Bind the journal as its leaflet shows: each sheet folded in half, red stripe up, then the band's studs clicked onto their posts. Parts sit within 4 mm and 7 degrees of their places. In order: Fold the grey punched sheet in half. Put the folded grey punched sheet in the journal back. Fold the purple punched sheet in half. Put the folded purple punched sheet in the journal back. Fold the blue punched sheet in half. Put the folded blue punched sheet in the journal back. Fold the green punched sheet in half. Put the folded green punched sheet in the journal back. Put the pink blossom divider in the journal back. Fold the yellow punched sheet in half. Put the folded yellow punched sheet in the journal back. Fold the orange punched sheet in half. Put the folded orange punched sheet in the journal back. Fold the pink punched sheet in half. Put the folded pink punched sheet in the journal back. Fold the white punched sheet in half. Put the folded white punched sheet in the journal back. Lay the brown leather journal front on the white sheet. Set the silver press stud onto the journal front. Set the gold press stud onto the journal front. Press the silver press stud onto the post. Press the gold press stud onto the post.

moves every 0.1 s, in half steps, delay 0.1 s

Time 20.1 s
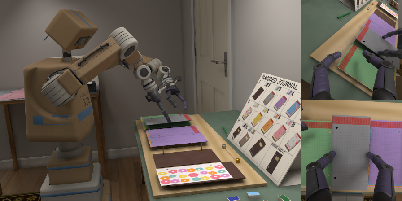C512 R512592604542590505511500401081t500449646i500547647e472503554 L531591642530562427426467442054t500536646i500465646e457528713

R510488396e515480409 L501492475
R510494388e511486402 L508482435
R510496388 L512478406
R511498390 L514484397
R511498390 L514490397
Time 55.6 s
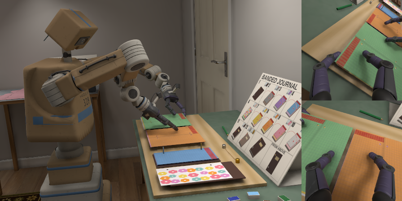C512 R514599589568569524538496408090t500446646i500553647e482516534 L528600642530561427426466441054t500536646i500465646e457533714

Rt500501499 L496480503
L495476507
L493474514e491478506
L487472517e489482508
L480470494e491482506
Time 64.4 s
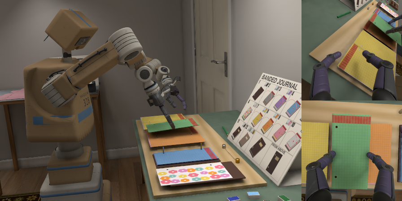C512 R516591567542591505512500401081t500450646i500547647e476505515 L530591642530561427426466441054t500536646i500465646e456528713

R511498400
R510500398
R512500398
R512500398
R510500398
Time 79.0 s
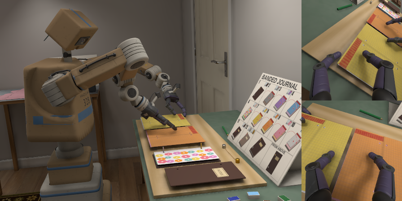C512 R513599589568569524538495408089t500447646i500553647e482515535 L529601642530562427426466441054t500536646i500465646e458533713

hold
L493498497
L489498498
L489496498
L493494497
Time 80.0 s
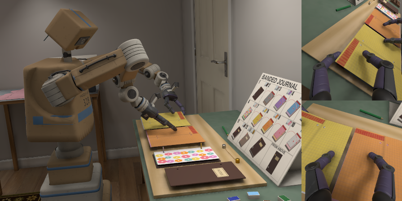C512 R513599589568569525538496408089t500447646i500553647e482516535 L527597643530561427426467441054t500536646i500465646e456530715

L487472517
L480472494
Rt500499500 L477472468
L484482471
L493492487
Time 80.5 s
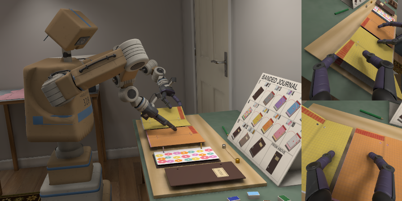C512 R513599589568569525538496408089t500447647i500553647e482516535 L523591641530561427426467441054t500536646i500465646e453526717

hold
L498496498
L493492495
L468472484498502498500
Rt500499499 L443452469493504497500
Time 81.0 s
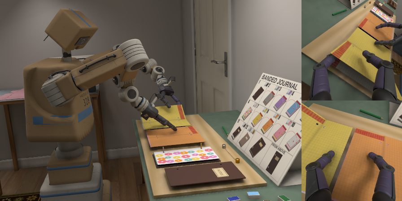C512 R513599589568569525538496408089t500447646i500553647e482515535 L520589639530561427426466442054t500536646i500465646e452525718

L433446450491506496500
L436454433489508496500
L444470423489508498500
L455486419489508498500e522500477
L466502421489508496500
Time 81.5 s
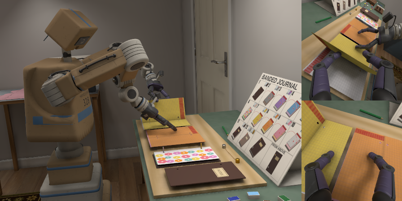C512 R513599589568569524538495408090t500446645i500553647e482516535 L506579623528554420422464449054t500536646i500465646e451523718

L478516429489506496500
Rt500501501 L485526446491504498500
L488530460493504497500
R498496498 L493520477
R499492494 L498510490
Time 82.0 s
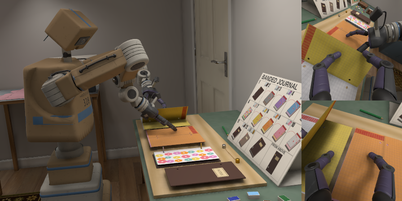C512 R513599589568569525538496408090t500446646i500553647e482515535 L501585608525547415419463455055t500536646i500465646e458529712

R501490475t500501500 L497508496
R501488455 L498514498
R506484436498508511500e490484427 L498522498
R510480425498516521500e481478416 L498528498
R511476431496518523500 L498530500
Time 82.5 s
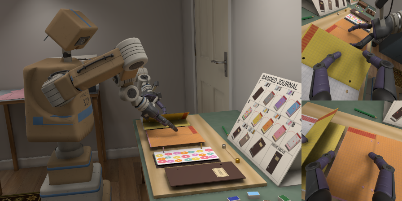C512 R515596576564575520533497406089t500447646i500553647e480512520 L501591607525547415419463455054t500536646i500465646e459533711

R510476447496518523500 L498528500
R505484473 L498522500
R500490490499504506500 L498518500
L498508500
L498498500
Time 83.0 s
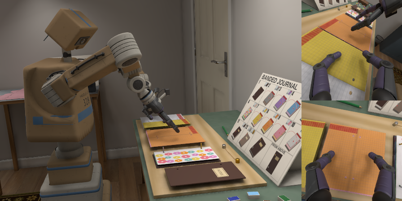C512 R516593568556582514525499403089t500447646i500553647e477509512 L501597607525547415419463455054t500536646i500465646e460537711

L498484502
R497498507 L498468509
R491492538499504504500 L498454533
R486484574500508508500 L505446556502500500500
R482486593498510511500 L518456572504498501500e465460531
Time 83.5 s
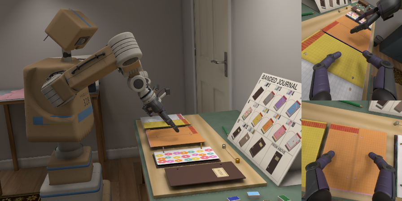C512 R515592576554583512522499403089t500447646i500553647e478507522 L502588614526547416419463455054t500536646i500465646e455532716

R482492593498510513500 L535472575509494504500e474468522
R483496591498510513500 L550486570511494506500e487482509
R484498593500508512500 L561494563511494504500e499486496
R481506589500508512500e480506596 L565506559513494504500
R483508579500508510500e473502589 L567512552513492504500
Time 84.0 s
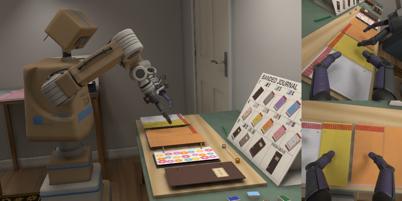C512 R510592602544590505513499401089t500447646i500553647e475507549 L516586633528555422423464448054t500536646i500465646e451526718

R489504549e482504554 L564524546511492504500
L559532539511492502500
R500496498502500500500 L535520522508496500500
hold
hold
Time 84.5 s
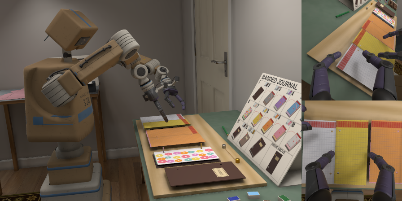C512 R509593608542591505511500401089t500447646i500553647e473507556 L528592642529562427426466442054t500536646i500465646e456527714

L498496498
hold
hold
hold
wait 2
R499498494
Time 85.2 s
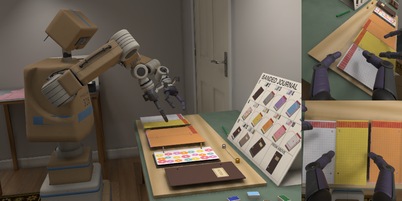C512 R509593608542591505512500401089t500447646i500553647e473507556 L528592642530562427426467442054t500536646i500465646e456527714

hold
hold
R497498496
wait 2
R500518498
R500536500
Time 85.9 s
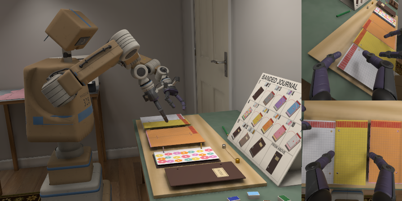C512 R509593608542591505511500401089t500447646i500553647e474508556 L528592642530562427426467442054t500536646i500465646e456527714

R498530500
R498516498
R498506498500500500500
hold
hold
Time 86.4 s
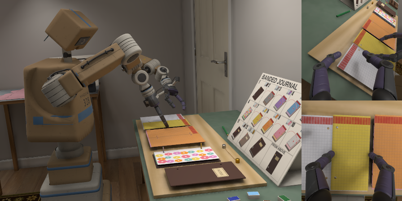C512 R509599608542591505511500401089t500447646i500553647e475511557 L528592642530562427426467442054t500536646i500465646e456527714

Rt500505500i500495500
Rt500511500i500489500
Rt500511500i500489500
Rt500506500i500488500
Rt500501500i500496500
Rt500504500i500490500
Rt500505500i500490500
hold
R498498498
R498494498
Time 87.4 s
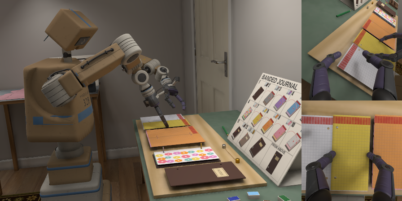C512 R509599608542591505511500401081t500450646i500548647e475511557 L528592642530562427426467442054t500536646i500465646e456527714

R498490498
R498482498
R497476496
R498468490
R500462480
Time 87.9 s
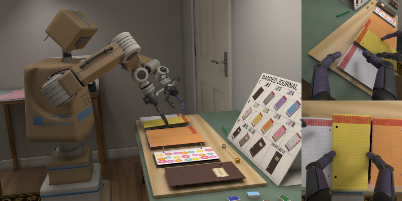C512 R510593607542591505511500401081t500450646i500547647e474508556 L528592642530562427426467442054t500536646i500465646e456527714

R506470446
R510484415 L498496492
R513494400 L506486456
R512496396 L510478418
R512496396 L513480400
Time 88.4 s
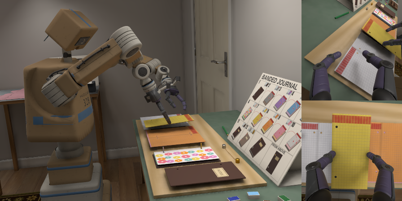C512 R513591586542590505512500401081t500450646i500547647e477504535 L530590633530562427426467442054t500536646i500465646e459526709

R512496396e496498409 L512488396
R513498400e491500412 L514492397
R511498400 L514496395
R511498400 L513500400
R513500400 L512502398
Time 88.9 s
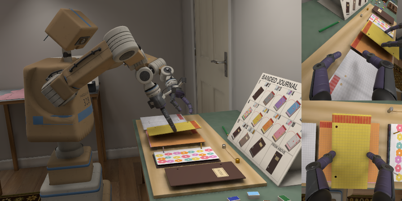C512 R516591559542591505512500401081t500450646i500547647e473505508 L535588605529562427426467442054t500536646i500465646e468528689

R513500400 L513510400
R511498400 L513516410
R511500400e459520425 L506510446
R511500402e458524431
R512500404e461540434
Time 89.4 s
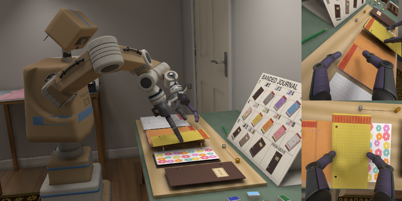C512 R521591528542591505512500401081t500450646i500547647e462512485 L537591587530562427426467441054t500536646i500465646e472532672

R511502410e464544442
R506504436e477532464
R503502465e491518484
R500498488
R498496498
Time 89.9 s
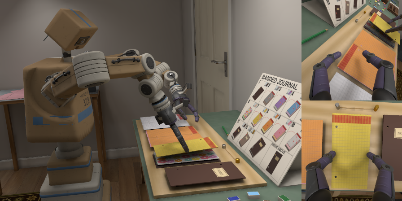C512 R522593516542591505511500401081t500450646i500547647e456519475 L537591587530562427426467441054t500536646i500465646e472532672

hold
hold
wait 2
R499496506
R497494507 L497496505
hold
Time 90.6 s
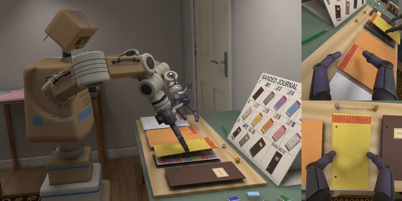C512 R522592516542591505511500401081t500450646i500547647e456519475 L537591587530562427426467441054t500536646i500465646e472532673

R498496502
hold
L498498500
R498500500499500504500
R498502498498502511500
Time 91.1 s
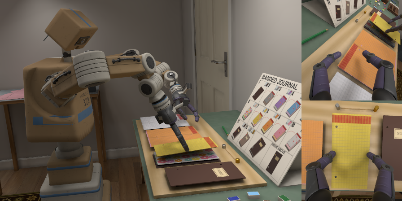C512 R523593516540592504511500401081t500450646i500547647e457518476 L538591587530562427426467441054t500536646i500465646e472532672

R498504500498502509500
R498506502
R496508503
R496512501
R498514500
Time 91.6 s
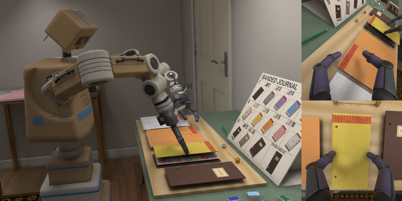C512 R522596516537593503511499401081t500450646i500547647e459519477 L538591587530562427426467441054t500536646i500465646e472532672

R498512500
R498512502
R496512503
R496508503
hold
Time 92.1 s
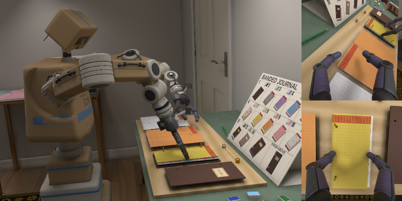C512 R522600516537593503511499401081t500450646i500547647e460521477 L538591587530562427426467441054t500536646i500465646e472532672

hold
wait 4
Ri500491500 L495528503
Rt500503500i500495500 L492554502
R498496500t500499500i500502500 L494544501
R498494500t500497500i500505500 L496516503
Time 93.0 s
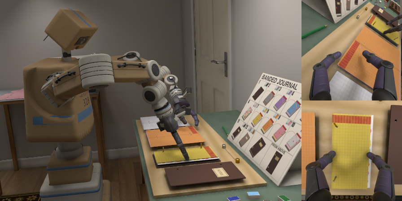C512 R522600516537593503511499401081t500450646i500547647e459521477 L537599587530562427426467441054t500536646i500465646e472537672

R498488500i500506500 L496504503
R497480505500498498500t500497500
R495476517502492489500t500499500
R494476532504484479500
R494482540503480473500
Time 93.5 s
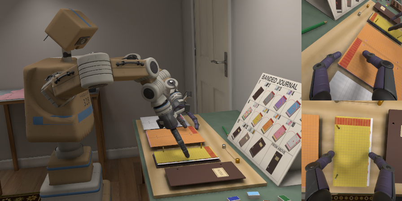C512 R522596518542590506515500401090t500447646i500553647e457521475 L537600587530562427426467442054t500536646i500465646e472538672

R492490544502480471500
R493494546505482473500
R493498546505482473500
R492510544505480473500
R493518536505482473500
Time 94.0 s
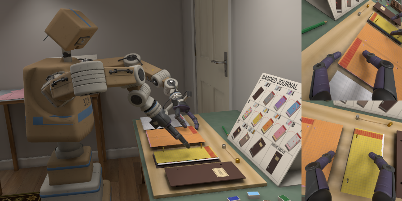C512 R521596531563575519534496406090t500447646i500553647e454527471 L537600587530562427426467441054t500536646i500465646e472538672

R494518520503488483500
R495516505
R496508501
R496502503502500500500
hold
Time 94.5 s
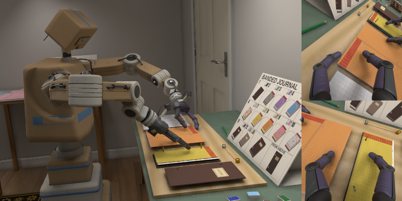C512 R521599534568569524538495408090t500447646i500553647e452532468 L537600587530562427426467441054t500536646i500465646e472538672

hold
R498500500t500499500 L492498502
L488500500
Rt500499500 L490498500
L492494502
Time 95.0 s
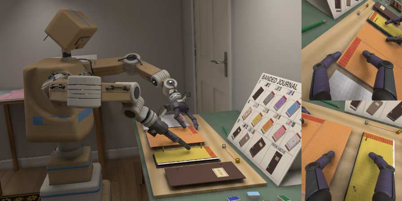C512 R521599534568569525538495408089t500447646i500553647e451533468 L536601587530562427426467441054t500536646i500465646e472538673

L494490501
L496484503
L497480507
L496476511
Rt500499501 L491474516
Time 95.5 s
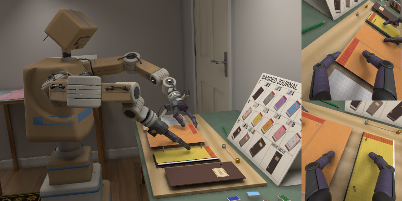C512 R521599534568569525538496408090t500447646i500553647e451533468 L535598588530562427426467441054t500536646i500465646e472535675

L487472519
L481470496
Rt500498500 L476472472
L482482473
L492490491
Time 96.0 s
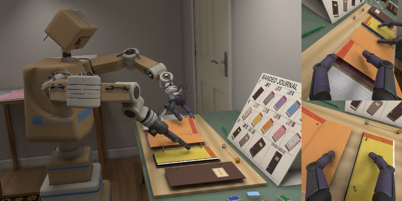C512 R521599534568569525538496408090t500446647i500553647e451533468 L531591586530562427426467441054t500536646i500465646e471530676

hold
Rt500499499
L491494498
L469474486496502499500
L444452472491504498500
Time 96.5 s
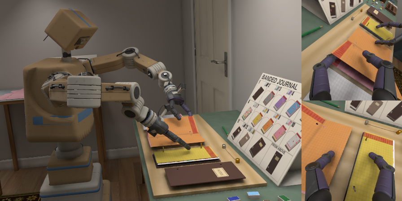C512 R521599534568569525538496408090t500446646i500553647e451533468 L528589584530561426426466442054t500536646i500465646e471528677

L434446454491506496500
L437454437491506496500
L442470426489508498500
L452486424489508498500
L467502425487508496500
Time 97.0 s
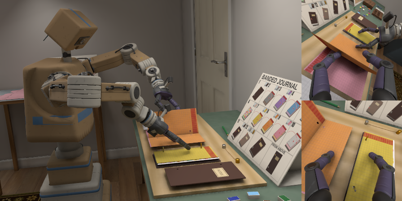C512 R521599534568569524538495408091t500446645i500553647e452533468 L513579567527553420421464450054t500536646i500465646e470525672

Rt500500501 L477516433487506496500
L484526448491504498500
L489530464495504497500
R498496502e505490505 L494522481
R498492498 L497510495
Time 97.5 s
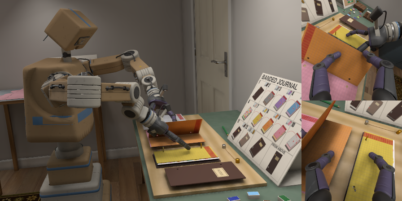C512 R521599534568569525538496408091t500446646i500553647e452532468 L510586553525547415419463456055t500536646i500465646e472534663

R500488482 L498508500
R502486461498502500500t500501500 L496512501
R506484440498508511500 L496520501
R512480426498514519500 L498528502
R512476435496518523500 L499530504
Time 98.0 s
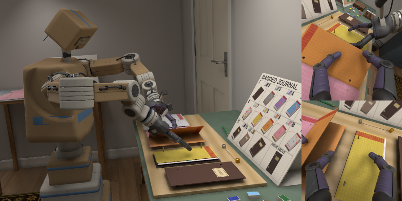C512 R523596521564574520534497406090t500446646i500553647e445532465 L510591553525547415418463456055t500536646i500465646e472538662

R508476449496520523500 L498530502
R505482473497514515500 L498522502
R500490492 L496516503
L496506503
L498498502
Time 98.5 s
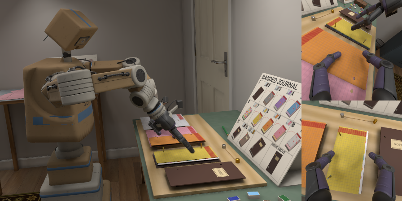C512 R524593514557581513525499403090t500446646i500553647e447529466 L509597553525547415418463456054t500536646i500465646e472542661

L499484504
R497496507500500502500 L498468513
R492490540499504506500 L499452535
R487484576498508509500e561448551 L503446558
R484484595498508511500e571438572 L519454574504498501500
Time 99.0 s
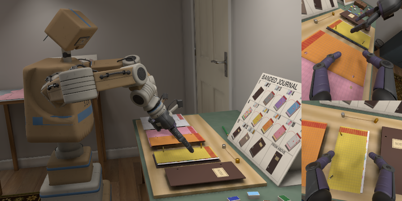C512 R523592522554583511522499402090t500446646i500553647e454523472 L510588560525547415419463455054t500536646i500465646e472535669

R482490595498510513500e569442580 L536470577509494504500
R481496591498510513500 L548486568511494504500
R482498593500508512500 L560496564511494504500
R483504591501508514500 L565506562511494504500
R486508584498508513500 L567512558511492504500
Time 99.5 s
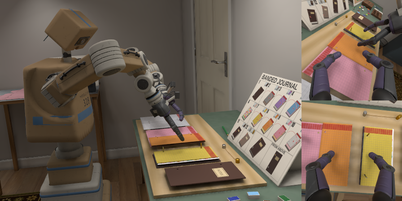C512 R519591545546589507515500401090t500446646i500553647e470511496 L523585577528555421422464448054t500536646i500465646e471530677

R488506553499506506500 L565522552511492504500
R494500520 L555530542511494502500
L531520522506496501500
L510506508
L498498502
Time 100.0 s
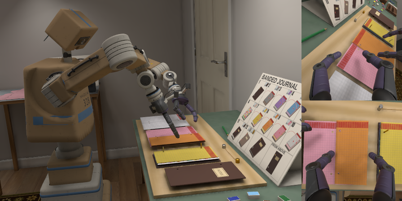C512 R517593554542591505511500401090t500446646i500553647e474510503 L537592588530561427426466442054t500536646i500465646e472532674

hold
hold
R498518500
R500536498
R500530498
R498516500
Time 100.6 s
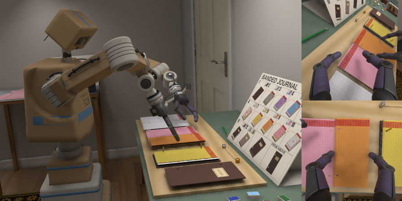C512 R518599553542591505511500401090t500446646i500553647e476513503 L537592588530561427426466442054t500536646i500465646e472532674

hold
hold
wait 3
Rt500511500i500489500
hold
Ri500489500
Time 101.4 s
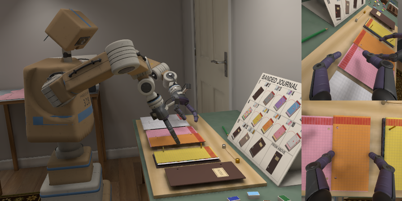C512 R518599553542590505511500401082t500451646i500549647e476514503 L537592588530561427426466442054t500536646i500465646e472532674

Rt500497500i500498500
Rt500501500i500492500
Rt500504500i500489500
hold
hold
R498496500
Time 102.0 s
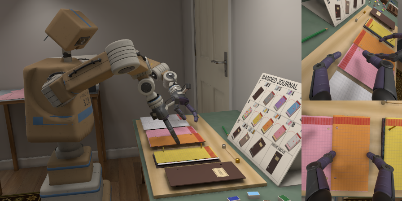C512 R518599553542590505511500401081t500450646i500547647e476514503 L537592588530561427426466442054t500536646i500465646e472532674

R498492500
R498486502
R496478503
R498470498e492484500
R498464490e484476493
R502466467e478486472
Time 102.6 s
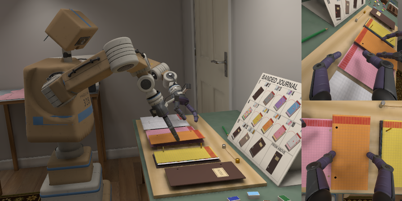C512 R518594553542590505511500401081t500450646i500547647e473510502 L537592588530561427426466442054t500536646i500465646e472532674

R507476431
R510488406
R511498400
R511500400
R511504400
